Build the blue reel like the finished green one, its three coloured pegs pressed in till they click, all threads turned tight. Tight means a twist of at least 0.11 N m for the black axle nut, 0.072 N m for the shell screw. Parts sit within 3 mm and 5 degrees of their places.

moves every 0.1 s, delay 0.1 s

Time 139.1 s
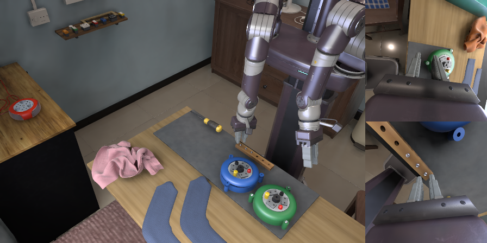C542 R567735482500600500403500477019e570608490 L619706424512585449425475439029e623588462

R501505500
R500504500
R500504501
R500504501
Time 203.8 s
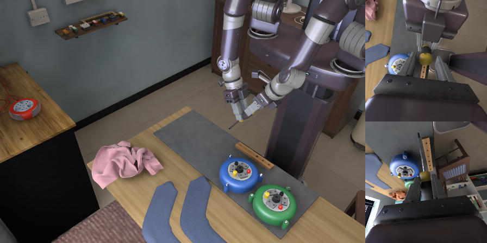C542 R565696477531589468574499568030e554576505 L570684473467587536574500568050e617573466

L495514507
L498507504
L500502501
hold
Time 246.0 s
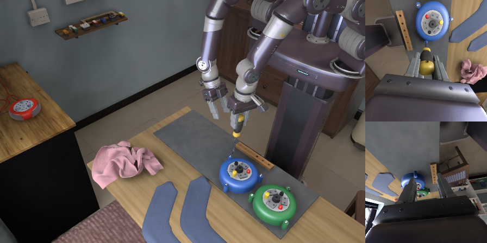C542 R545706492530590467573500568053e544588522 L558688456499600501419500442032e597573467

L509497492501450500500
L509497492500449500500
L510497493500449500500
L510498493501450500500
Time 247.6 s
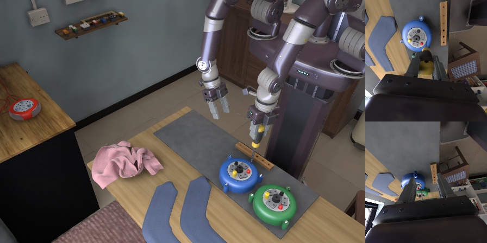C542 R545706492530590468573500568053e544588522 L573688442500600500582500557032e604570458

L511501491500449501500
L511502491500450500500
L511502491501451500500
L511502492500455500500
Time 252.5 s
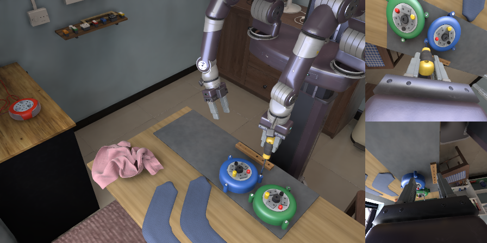C542 R545706492530590468573500568053e544588522 L582693434499600500418500557032e607573452

L501498501501444500500
L501499500501443500500
L501499500500443500500
L501499501500442500500
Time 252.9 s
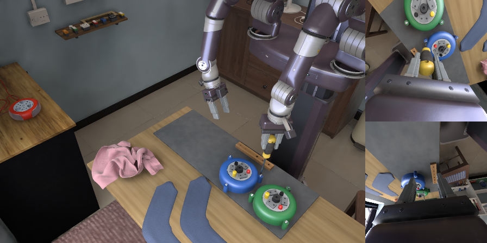C542 R545706492530590468573500568053e544588522 L582693434499600500403499476032e607572452

L501499501501442500500
L501499501501442500500
L501499500501442500500
L501499500501442501500
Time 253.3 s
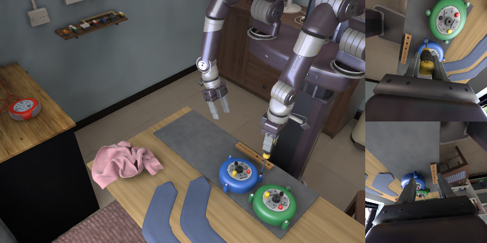C542 R545706492530590468573500568053e544588522 L582693435500600500458500409032e607572452

L501499500500442501500
L501499501500442500500
L501499501501442500500
L501499500501442501500
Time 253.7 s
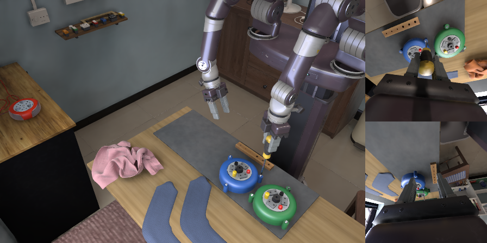C542 R545706492530590468573500568053e544588522 L582693435500600500545500411032e607572452

L501499500501442501500
L501499501501442500500
L501499501501442500500
L500499500500443501500
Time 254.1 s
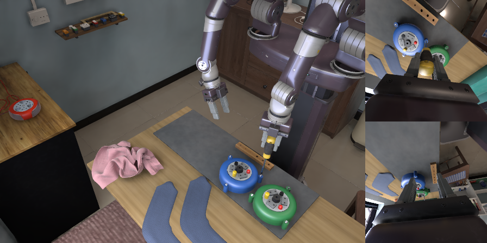C542 R545706492530590468573500568053e544588522 L582693434500600500595500468032e607572452

L501499500500443501500
L501499501501442500500
L501499501501442500500
L501500501500446500500
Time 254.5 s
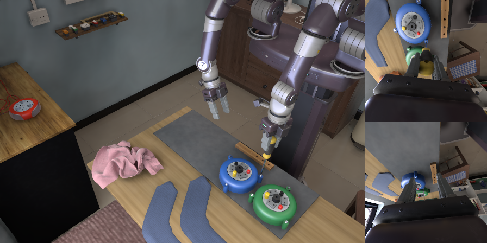C542 R545706492530590468573500568053e544588522 L582693434500600501578500563032e607572452

L501502501500467500500
L501505501500489500500
hold
hold
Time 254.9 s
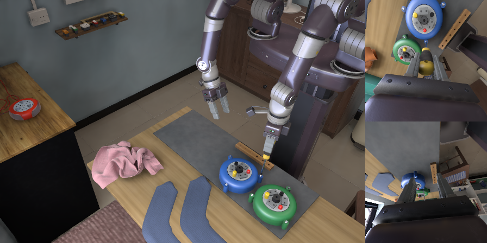C542 R545706492530590468573500568053e544588522 L582694435500600500546500589032e606573452

L501501500500525500500
L501502500500550500500
L501502500499558500500
L501502501499558500500
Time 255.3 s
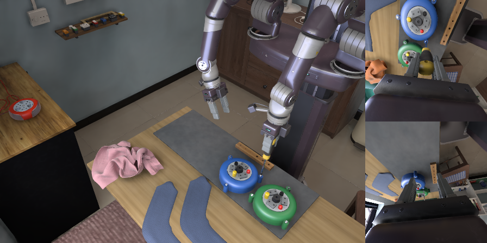C542 R545706492530590468573500568053e544588522 L582694434500600500582500557032e606573451

L500502500499559500500
L500502500499559500500
L501502500499559500500
L501502500499559500500
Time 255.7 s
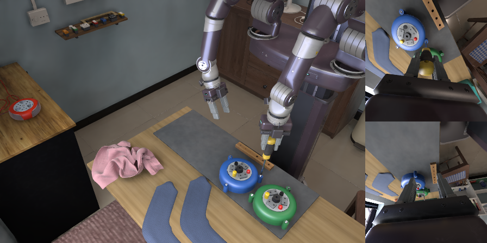C542 R545706492530590468573500568053e544588522 L582694435500600500596500473032e606573451

L501502500499559500500
L501502500499559500500
L501502500499559500500
L501502500499559500500
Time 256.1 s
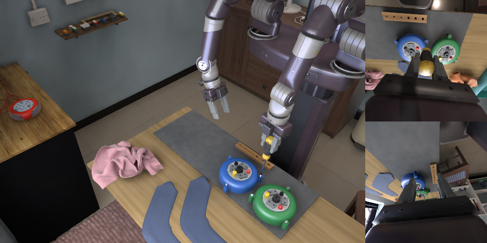C542 R545706492530590468573500568053e544588522 L582694435500600500539500408032e606574451

L501502500499559500500
L501502500499559500500
L501502501499559500500
L501502501499559500500
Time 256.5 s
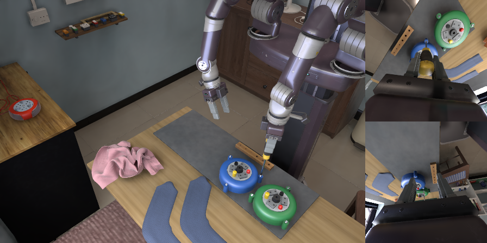C542 R545706492530590468573500568053e544588522 L582694435500600500452500412032e606574451

L501502500499559500500
L501502500499559500500
L501502500499559500500
L501502500499559501500
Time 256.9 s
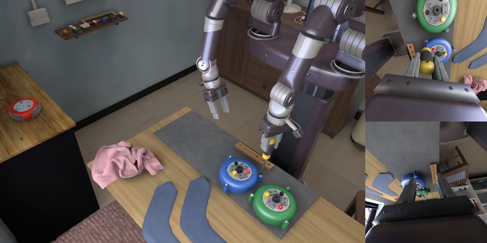C542 R545706492530590468573500568053e544588522 L582694435500600500402500482032e606574451

L501502500499559501500
L501502500499555500500
L500499500499535500500
L501496500500509501500
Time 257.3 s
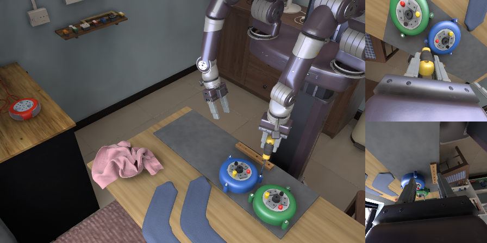C542 R545706492530590468573500568053e544588522 L582694435500600500419500559032e606574452

L501495500500478501500
L501497501500453500500
L501499501501444500500
L501499501501443500500
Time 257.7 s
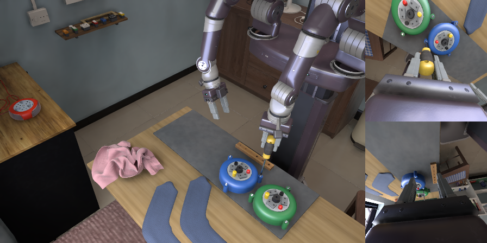C542 R545706492530590468573500568053e544588522 L582693435500600500402500520032e607573452

L501499500500442500500
L501499500500442500500
L501499501501442501500
L501499501501442501500
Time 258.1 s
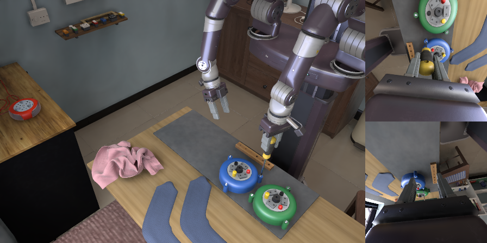C542 R545706492530590468573500568053e544588522 L582693434500600500416500445032e607573452

L501499501501442500500
L500499500501442500500
L500499500500442500500
L501499501500442500500
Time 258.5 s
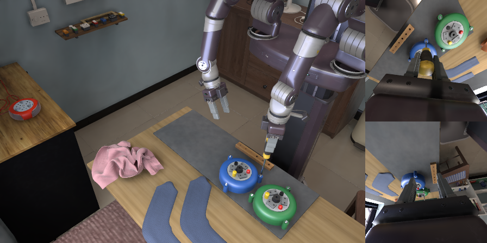C542 R545706492530590468573500568053e544588522 L582693434500600500502500400032e606573452

L501499501501442501500
L501499500501442501500
L501499500501442500500
L501499501501443500500
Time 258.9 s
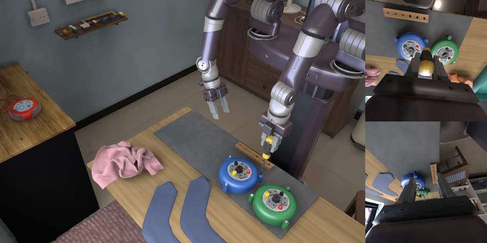C542 R545706492530590468573500568053e544588522 L582693434500600500579500439032e607573452

L501499501500442501500
L501499500500442501500
L501499501501442500500
L501499501501442500500
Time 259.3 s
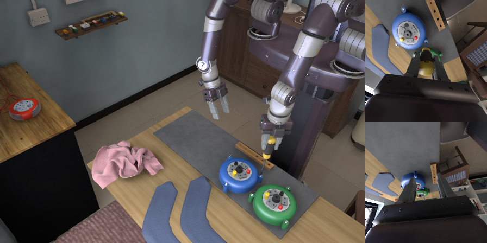C542 R545706492530590468573500568053e544588522 L582693434500600500597500523032e607573452

L501499500500442501500
L501500500500446501500
L501503501500467500500
L501505501500489500500
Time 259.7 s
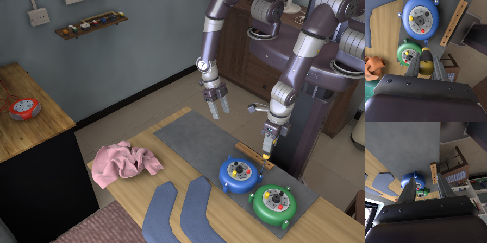C542 R545706492530590468573500568053e544588522 L582694434499600500550500587032e606573451

hold
L501502500
hold
hold
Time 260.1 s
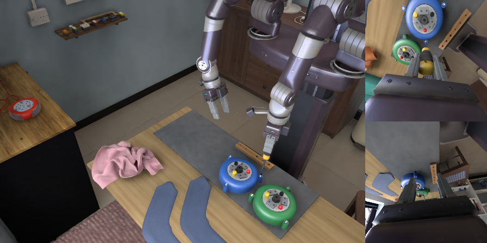C542 R545706492530590468573500568053e544588522 L582694434500600500546500589032e606573451

L501502501500525500500
L501502501499550500500
L501502501499558500500
L501502500500559500500
